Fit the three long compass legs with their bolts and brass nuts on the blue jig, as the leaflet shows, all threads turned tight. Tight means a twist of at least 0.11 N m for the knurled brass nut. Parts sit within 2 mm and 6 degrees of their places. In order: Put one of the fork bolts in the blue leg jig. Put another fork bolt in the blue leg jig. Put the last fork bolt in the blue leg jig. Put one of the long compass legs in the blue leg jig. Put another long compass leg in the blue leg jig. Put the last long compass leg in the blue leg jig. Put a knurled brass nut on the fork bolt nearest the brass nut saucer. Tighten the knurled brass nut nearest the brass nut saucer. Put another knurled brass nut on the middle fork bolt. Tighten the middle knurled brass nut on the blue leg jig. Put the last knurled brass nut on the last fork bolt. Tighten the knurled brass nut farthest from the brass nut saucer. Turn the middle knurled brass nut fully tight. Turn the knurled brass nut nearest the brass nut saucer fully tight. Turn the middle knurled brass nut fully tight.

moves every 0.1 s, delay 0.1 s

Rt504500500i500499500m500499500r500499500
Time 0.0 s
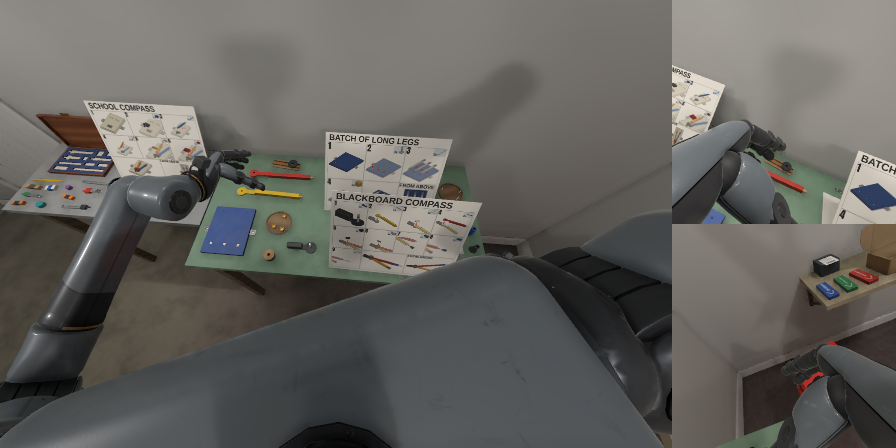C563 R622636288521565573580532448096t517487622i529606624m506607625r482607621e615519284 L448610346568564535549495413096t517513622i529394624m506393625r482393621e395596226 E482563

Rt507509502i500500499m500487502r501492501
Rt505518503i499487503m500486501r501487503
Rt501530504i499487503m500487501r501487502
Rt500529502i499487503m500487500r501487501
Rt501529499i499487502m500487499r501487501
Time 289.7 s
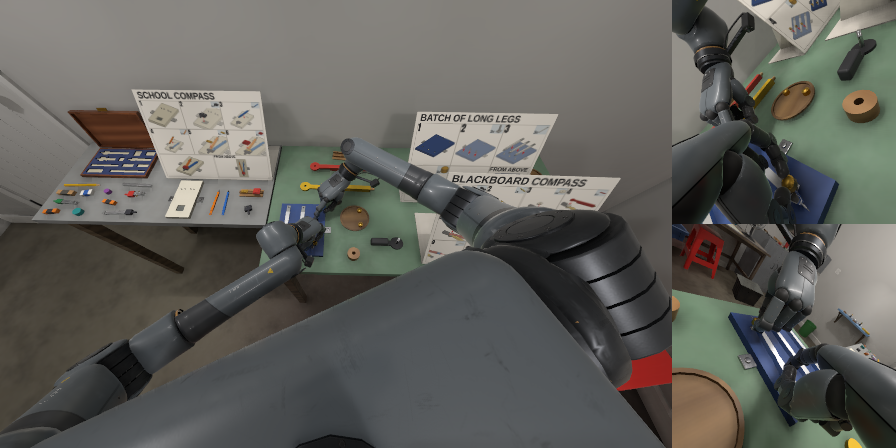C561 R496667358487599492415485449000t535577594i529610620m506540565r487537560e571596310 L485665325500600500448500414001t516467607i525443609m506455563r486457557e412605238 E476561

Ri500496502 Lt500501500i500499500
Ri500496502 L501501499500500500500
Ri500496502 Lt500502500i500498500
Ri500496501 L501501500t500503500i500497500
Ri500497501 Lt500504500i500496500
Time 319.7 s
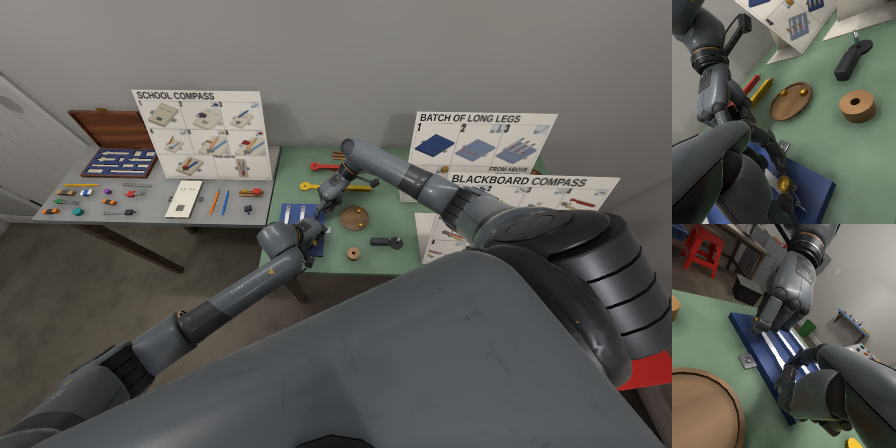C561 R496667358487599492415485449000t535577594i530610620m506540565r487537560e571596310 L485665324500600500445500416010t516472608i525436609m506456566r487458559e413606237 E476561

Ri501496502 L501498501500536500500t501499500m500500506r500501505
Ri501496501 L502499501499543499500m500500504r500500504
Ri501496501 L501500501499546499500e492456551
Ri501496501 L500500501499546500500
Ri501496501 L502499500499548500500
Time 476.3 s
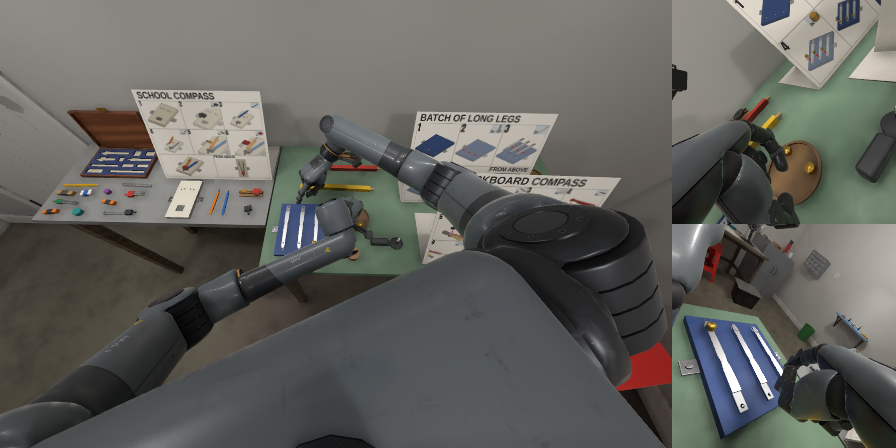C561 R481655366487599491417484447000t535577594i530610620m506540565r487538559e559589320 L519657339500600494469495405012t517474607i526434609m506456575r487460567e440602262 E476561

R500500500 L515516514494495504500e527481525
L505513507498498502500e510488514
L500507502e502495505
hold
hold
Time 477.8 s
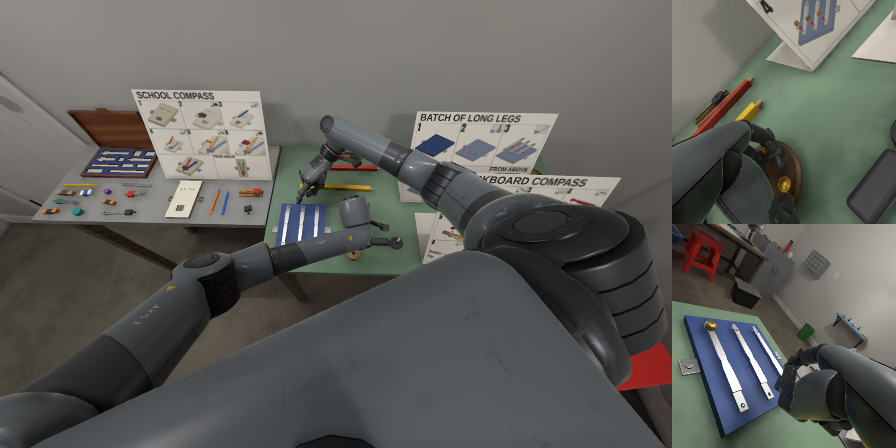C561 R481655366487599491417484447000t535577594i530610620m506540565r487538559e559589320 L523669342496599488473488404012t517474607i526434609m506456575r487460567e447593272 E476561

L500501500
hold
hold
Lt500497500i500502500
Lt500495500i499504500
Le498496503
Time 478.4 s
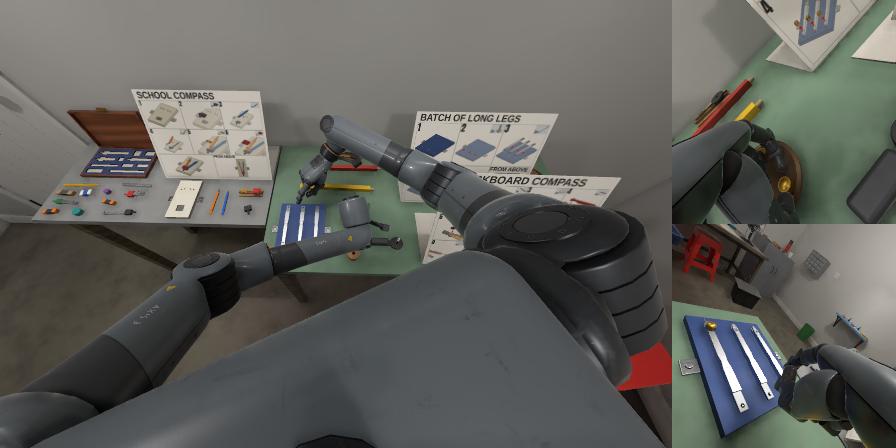C561 R481655366487599491417484447000t535577594i530610620m506540565r487538559e559589320 L523669342496599488474488404010t517472607i526435608m506456575r487460567e448593272 E476561

Li499504500
Li499504500
Lt500499500i500504500
Lt500498500i500504500
Lt500501500i500501500
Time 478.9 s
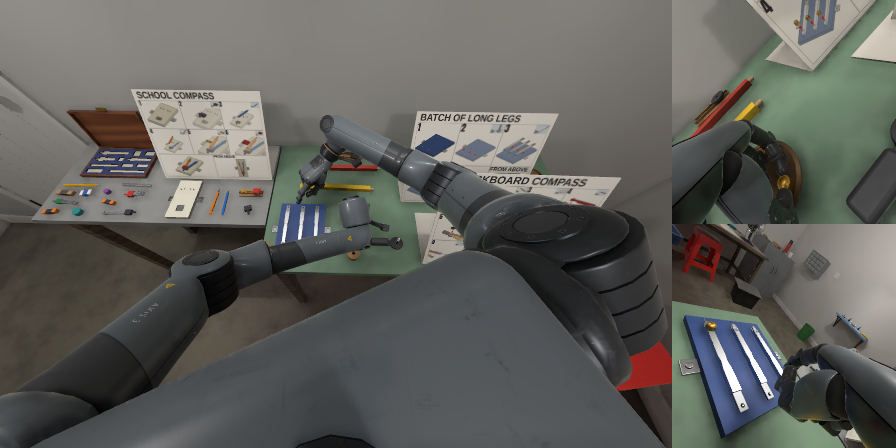C561 R481655366487599491417484447000t535577594i530610620m506540565r487538559e559589320 L523669342496599488474488404004t517469608i525441609m506456575r487460567e447592273 E476561

Lt501499499i500502499m500500498r500500498
Lt501497498i500503498m500500497r500500497
Lm500500497
L500498500t501495498i500505498m500500497r500500497e498496502
L500496500m500500497r500500497e497494505
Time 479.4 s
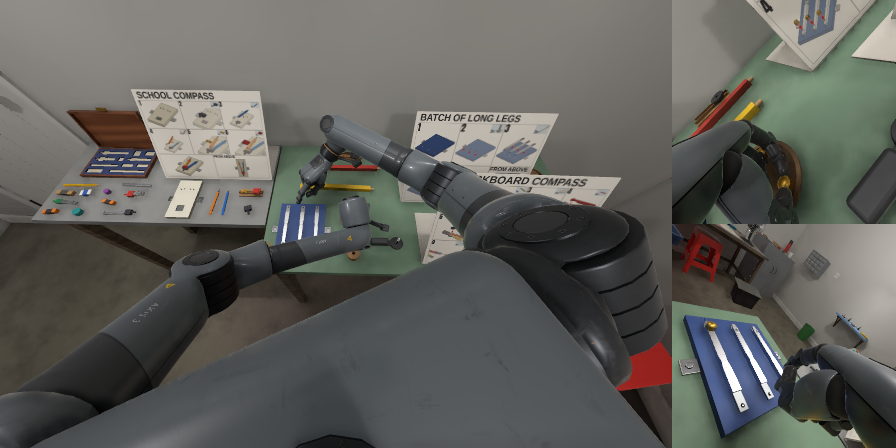C561 R481655366487599491417484447000t535577594i530610620m506540565r487538559e560589320 L523669342496599488474487404003t517468607i525441608m506456572r487460564e447593273 E476561

L500493500m500500497r500500497e495492506
L500491500i500505498m500500497r500500497e495492506
L500490501m500500497r500500497e495491506
L499491500m500500497e495491507
L500494500t501495499i500506497m500500497r500499498e497493505
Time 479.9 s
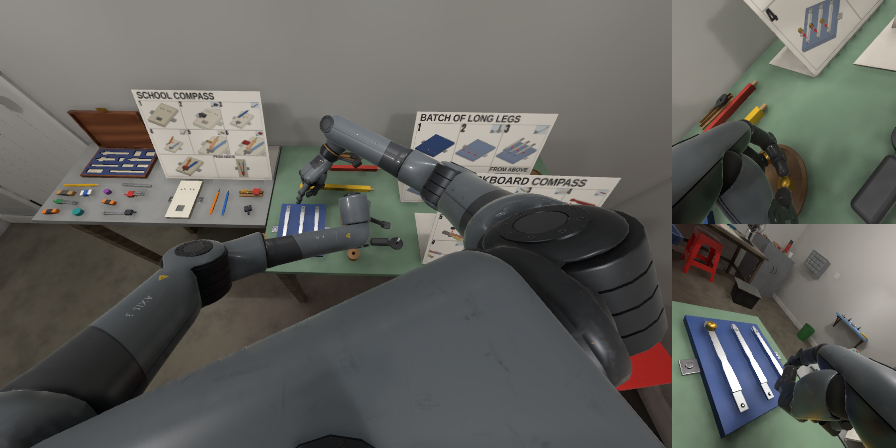C561 R481655366487599491417484447000t535577594i530610620m506540565r487538559e559589320 L523665342496599488474488404003t517468607i525442609m506456567r487460559e445589276 E476561

hold
hold
L498489498501501499500m500499499r500499499
L494478494503502498500
L482476486507504497500
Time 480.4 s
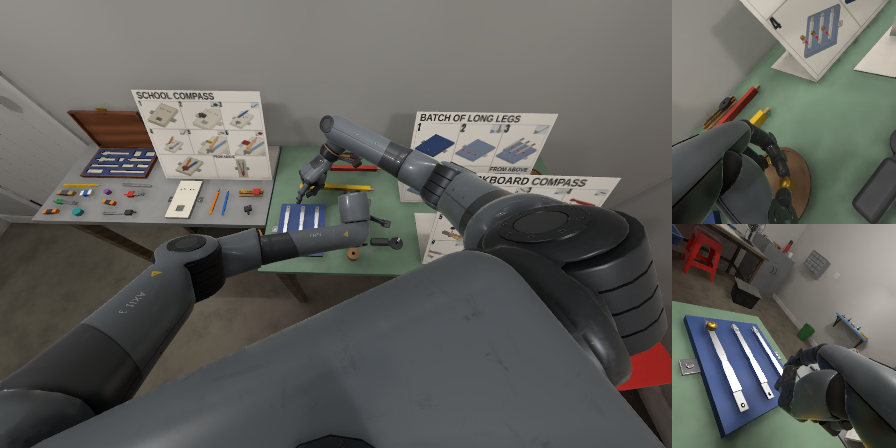C561 R481655366487599491417484447000t535577594i530610620m506540565r487538559e559589320 L522661342497599489472489405003t517468607i525442609m506456564r487458557e442587277 E476561

L470480476511507495500
L459488469516508493500e433506469
L453496467517508493500e435507457
L449500474511507498500e446498462
L448501484503506503500e456484476
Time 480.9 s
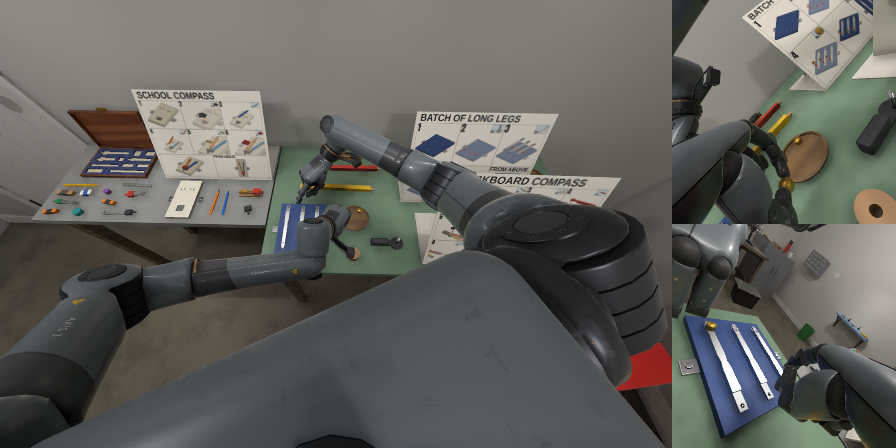C561 R482655366487599492417484447000t535577594i530610620m506540565r487538559e560589320 L501654328506599515460516410002t517468607i525443609m506455564r487458557e409588262 E476561

L447499492495507506500e462466492
L447498495489509507500e467452503
L451500497485506506500e476451508
L458504498485501505500e487461510
L474510499490499503500e496480507
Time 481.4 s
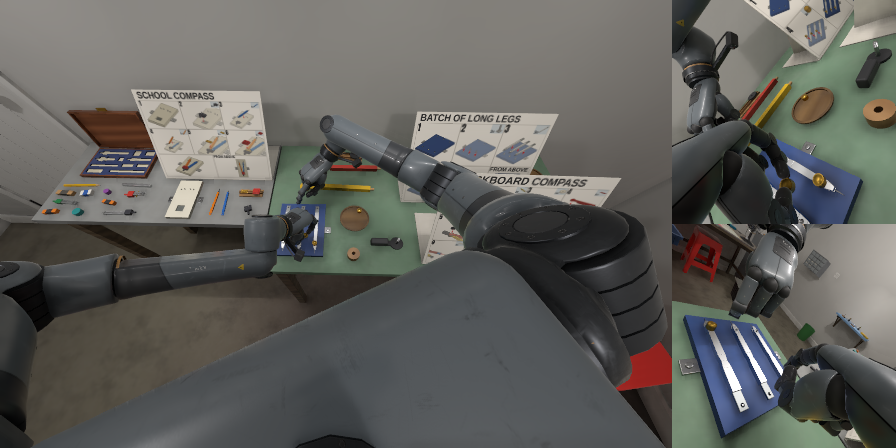C561 R481655366487599491417484447000t535577594i530610620m506540565r487538559e560589320 L475654325497600497451496413002t517468607i525443608m506455564r487458557e394567261 E476561

L489515500495500502500
L497511500498500501500t501494498r500499499
L499504500
hold
hold
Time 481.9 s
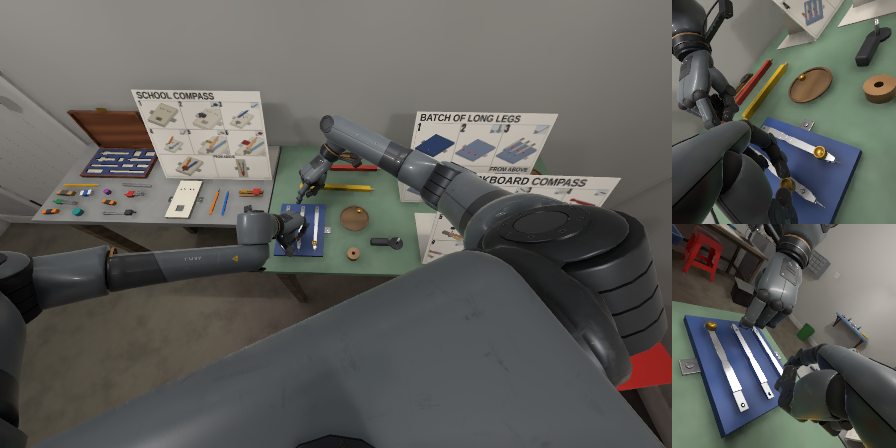C561 R481655366487599491417484447000t535577594i530610620m506540565r487538559e559589320 L471658325496600492451491413002t517468608i525443608m506455564r486457556e394567262 E476561

hold
Le499512491
Le498525481
Le500531477
L499500499e503532476
Le506533476
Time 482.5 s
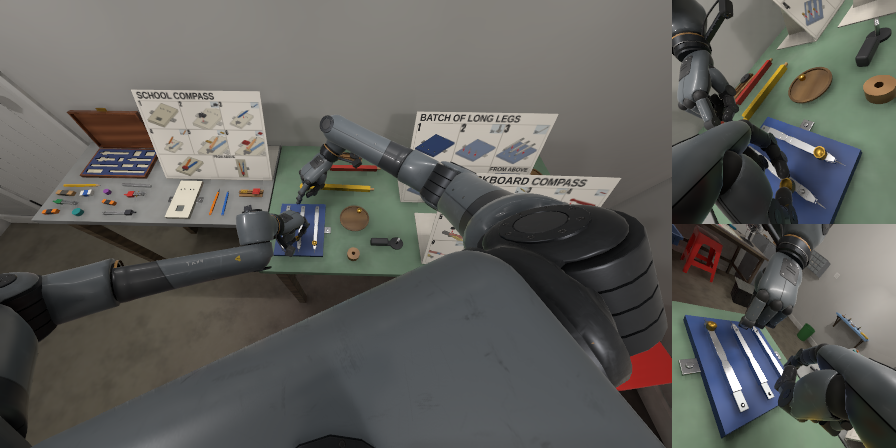C561 R481655366487599491417484447000t535577594i530610620m506540565r487538559e559589320 L472658325496600492451491413002t517468608i525443608m506455564r486457556e394579253 E476561

Le509533476
L501501499e513532476
L500501499e516532476
L500501499500500501500e520532476
Le519526480
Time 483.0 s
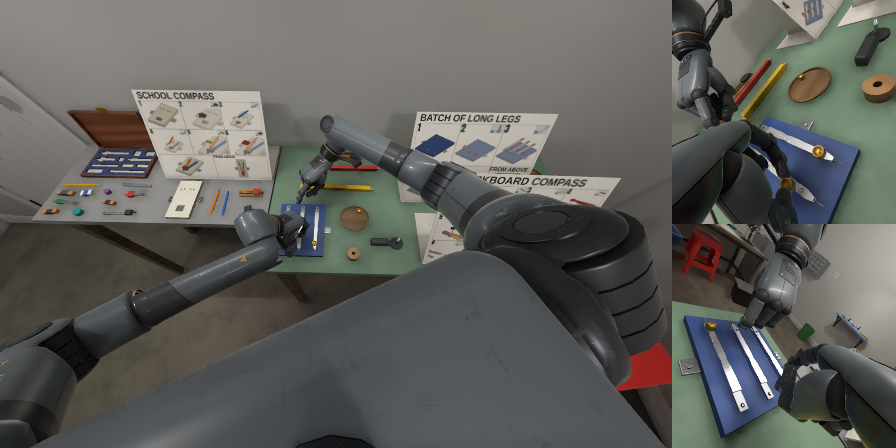C561 R481655366487599491417484447000t535577594i530610620m506540565r487538559e559589320 L472658324496600493451492413002t517468608i525443608m506455564r486457556e399593243 E476561

L500500500
L500500500500500500500
hold
hold
R500501499 L501500500499500500500
